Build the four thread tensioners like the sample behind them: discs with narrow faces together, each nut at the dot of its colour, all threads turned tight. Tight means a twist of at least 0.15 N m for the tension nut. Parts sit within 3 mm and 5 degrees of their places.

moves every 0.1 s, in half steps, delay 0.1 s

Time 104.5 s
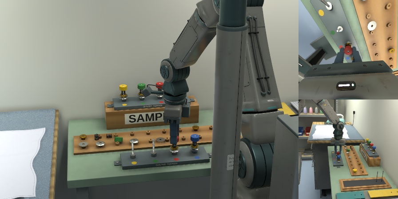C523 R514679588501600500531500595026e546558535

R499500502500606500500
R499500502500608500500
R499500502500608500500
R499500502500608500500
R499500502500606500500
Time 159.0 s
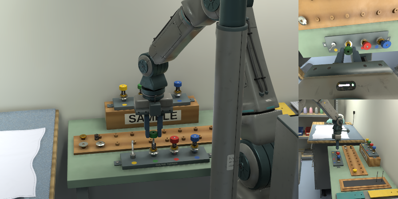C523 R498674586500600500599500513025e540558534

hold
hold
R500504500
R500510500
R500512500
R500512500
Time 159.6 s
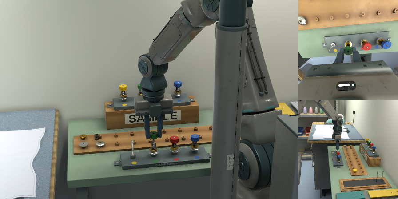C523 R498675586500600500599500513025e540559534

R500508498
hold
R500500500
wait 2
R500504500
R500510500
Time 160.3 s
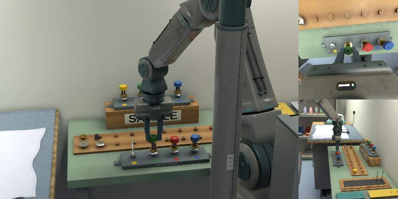C523 R498677585500600500599500513025e539559535

R500512500
R500510500
hold
hold
R500500500500544500500
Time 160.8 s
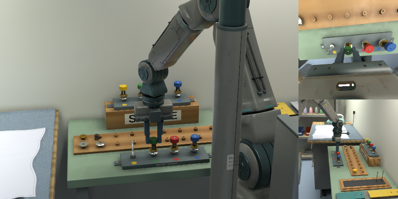C523 R498679586500600500599500513025e539560537

R500502500500590500500
R500502500498608500500
R500502500498608500500
R500502500500608500500e483500490
R500502500500608500500
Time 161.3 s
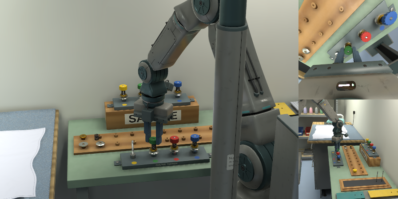C523 R498679586500600500582500443025e534560534

R500502500498608500500
R500502500498608500500
R500502500498610500500
R500502500498610500500
R500502500498608500500
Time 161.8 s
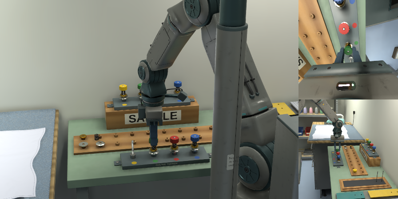C523 R498679586500600500495500400025e529560530

R500502500498600500500
R500502500500564500500
hold
hold
hold
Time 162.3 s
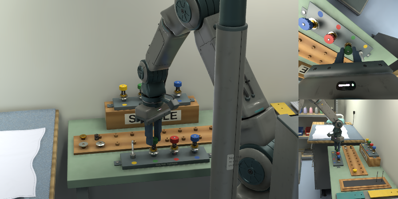C523 R498679586500600500432500426025e524561527

R500502500498500500512
hold
R500502500500498500500
hold
R500498500500476500500
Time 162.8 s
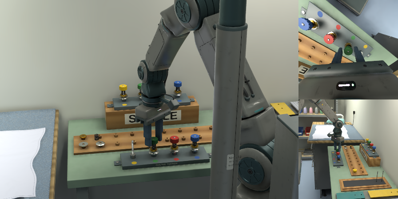C523 R498680586500600500433500426037e524561527

R500498500500434500500
R502500501500402500500
R502500500500394500500
R500500500500394500500
R500500500500392500500
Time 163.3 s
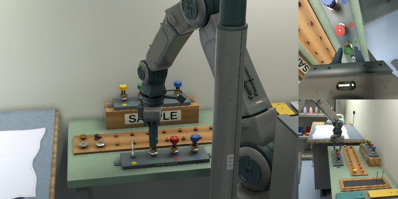C523 R498680586500600500499500400037e528560530

R500500500500392500500
R500500500500394500500
R500500500498394500500
R500498500498392500500
R500500500500392502500e528500520
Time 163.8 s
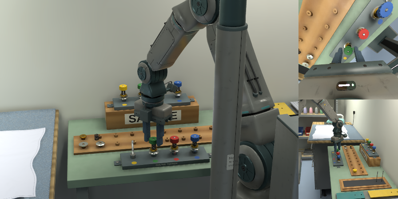C523 R498680586501600500584499446037e533560534

R500500500500394502500
R500500500500394500500
R500500500500394500500
R500500500500394500500
R500500500500392500500
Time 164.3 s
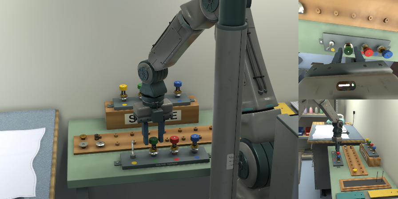C523 R498680586500600500591500542037e540560538

R500500500500392500500
R500500500500394500500
R500500500500394500500
R500500500500392502500
R500498500500392502500
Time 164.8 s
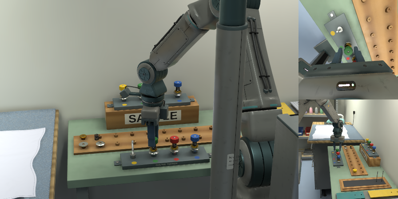C523 R497680586500600500512500599037e546562543

R502498500500394500500
R500500500500394500500e533514525
R500500500500394500500
R502500500500394502500
R500500500500392502500
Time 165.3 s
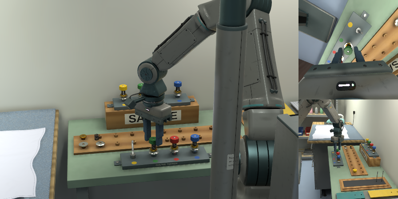C523 R498679586500600500423501563037e554565549

R500500500502392500500
R500500500502394500500
R500500500500394500500
R500500500500394500500
R500500500500418502500
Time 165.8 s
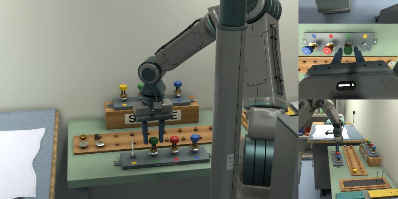C523 R498679586501600500405501468037e563570556

R500500500500460502500
R500500500500490500500
hold
hold
R500500500500500500463
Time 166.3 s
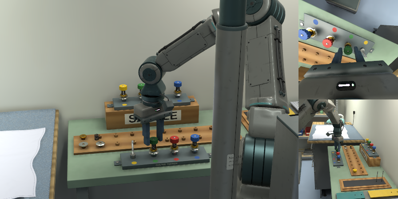C523 R498680586500600500418500443037e566573559

hold
hold
hold
R500500500498524500500
R500500500498568500500
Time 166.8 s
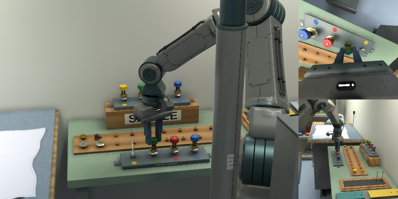C523 R498680586500600500417500445027e566573559

R500500500500598500500
R500500500500606500500
R500500498500606500500
R500500498500606498500e471482476
R500500498500608498500
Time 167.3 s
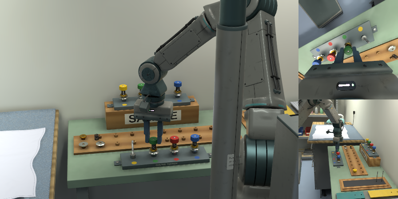C523 R498679586500600500405500532027e559567552

R500500500498608500500
R500502500498606500500
R498502500500606498500
R498502500500608498500
R498502500498608500500
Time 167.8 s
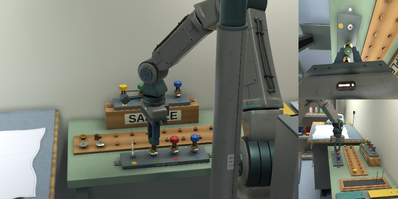C523 R498679586500600500477500597027e551563546

R498502500498606500500
R498502500500606500500
R498502500500606500500
R498502500498606500500
R498502500498608500500
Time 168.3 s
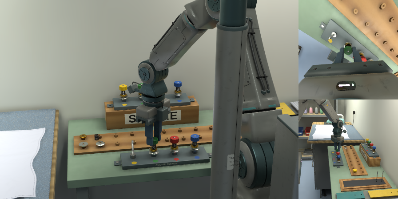C523 R498679586500600500570500571027e543561540

R498502500500608500500
R500502500500606500500
R500502502500606500500
R500502502500608500500
R500502502498608500500e483500492
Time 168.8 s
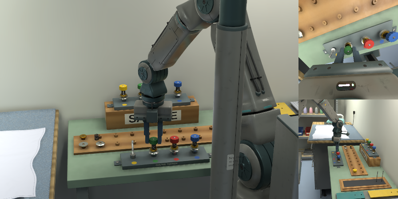C523 R498679586500600500598500479027e537560536

R500502502498606500500
R500502502500606500500
R500502502500608498500
R500502500500608498500
R500502500500606498500
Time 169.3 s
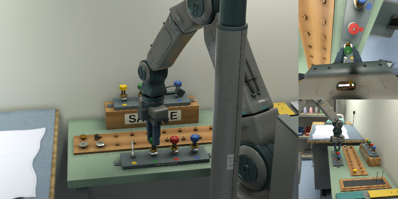C523 R498679586500600500534500406027e531560532

R500502500500606500500
R500502502500606500500
R500502502500608500500
R500502500500584500500
R500502500500540500500
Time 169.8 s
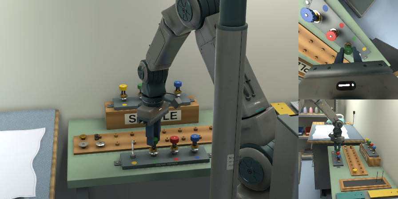C523 R498679586500600500440500420027e525560528

hold
hold
R500502500500498500510
hold
hold
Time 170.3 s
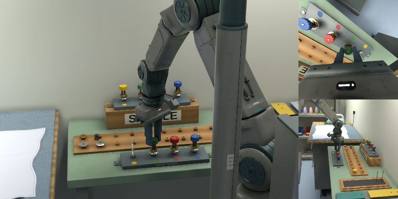C523 R497680586500600500432500426037e524561527

hold
R502500500500492500500
R502500500500456500500
R500500500500416500500
R500498502500396500500e528498520
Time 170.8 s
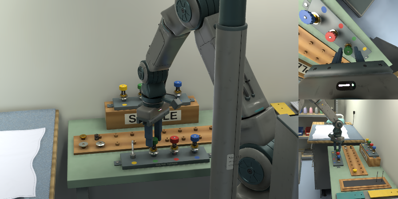C523 R498680586500600500451500413037e524561528

R500498500500392500500
R500500500500392500500
R500500500500394500500
R500500500500394500500
R500500500500394500500
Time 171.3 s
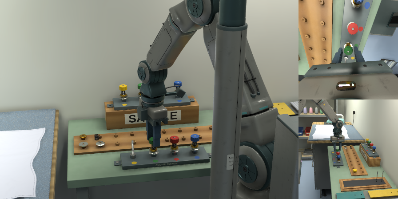C523 R498680586500600500547500412037e531560532

R500500500500392500500
R500500500500392500500
R502500500500394500500
R500500500500394500500
R500500500500392500500
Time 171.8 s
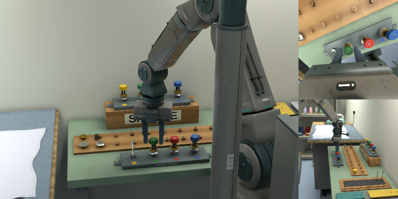C523 R498680586500600500600500493037e537560536

R500500500500392500500
R500500500500394500500
R500500500500394500500
R500500500500394500500
R500500500500394500500e531508523
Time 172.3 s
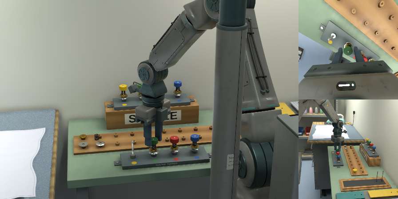C523 R498680586500600500559500581037e543561540

R500500500500392500500
R500500500500392500500
R500498498500394500500
R500500500500394500500
R502500500500394502500
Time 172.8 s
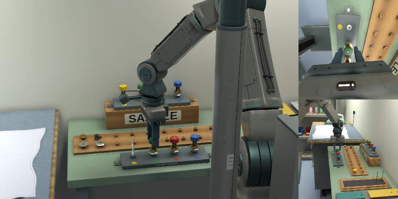C523 R498680586501600500463500593037e550563546

R500500500500394502500
R500500500500392500500
R500500500500392500500
R500500500500394500500
R500500500500394502500
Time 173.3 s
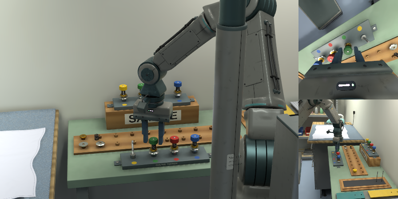C523 R498680586500600500402500518037e558567552

R500500500500394502500
R502500500500400500500
R500500500502438500500
R500500500500478500500
hold
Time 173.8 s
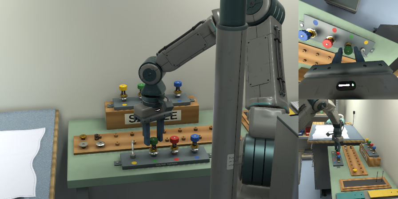C523 R498680586500600500418500443037e566573559

hold
R500500500500502500463
hold
hold
hold
R500500500500508500500
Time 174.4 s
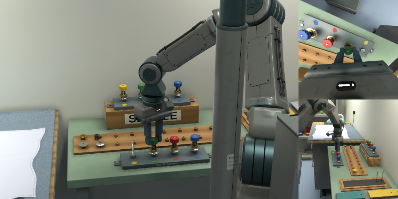C523 R498680586500600500418500443027e566573559

R500500500500544500500
R500500500500584500500
R500500500500604500500
R500500500500606500500e471478474
R500500500500606500500
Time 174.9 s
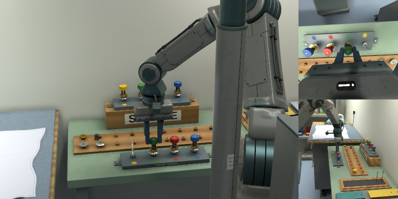C523 R498680586500600500400500493027e561569555

R500500500500608500500
R500500500500608498500
R500502500500606498500
R500502500498606499500
R500502500498608500500
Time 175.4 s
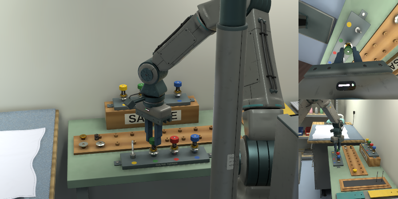C523 R498680586500600500441500580027e553564548

R500502500500608500500
R500502500500606498500
R500502500500606498500
R500502500498606500500
R500502500498606500500
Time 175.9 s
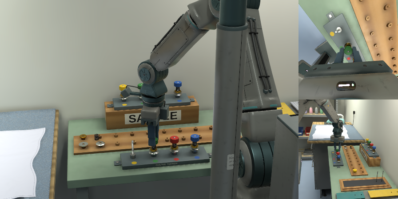C523 R498680586500600500537500593027e545561542

R500502500498608500500
R500502500500608498500
R500502500498606499500e481500490
R500502500498606500500
R500502500500608500500
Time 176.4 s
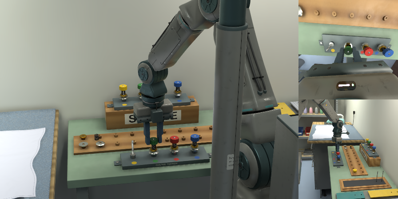C523 R498680586500600500598500519027e539560537

R500502500500608500500
R500502500500606500500
R500502500500606500500
R500502500500608500500
R500502500500608500500
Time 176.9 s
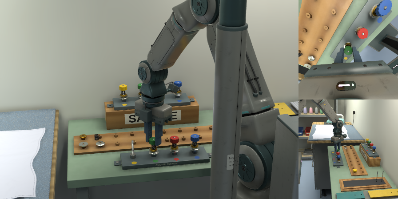C523 R498680586500600500568500427027e533560533

R500502500500606500500
R500502500500606500500
R500502500500606500500
R500502500500608500500
R500502502500600500500e482504492
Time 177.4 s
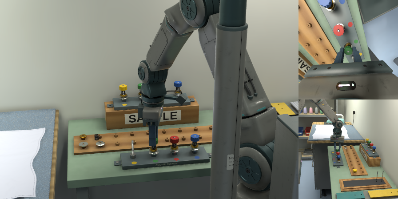C523 R498680586500600500475500403027e527560529

R500502502500562500500
R500502502500522500500
hold
hold
R500502500498498500510
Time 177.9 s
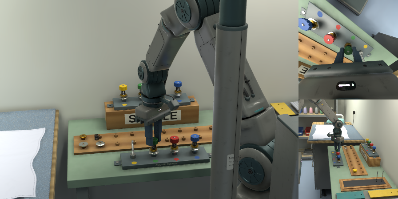C523 R498680586500600500432500427027e524561527

hold
hold
hold
R500500500502476500500
R500500502502432500500
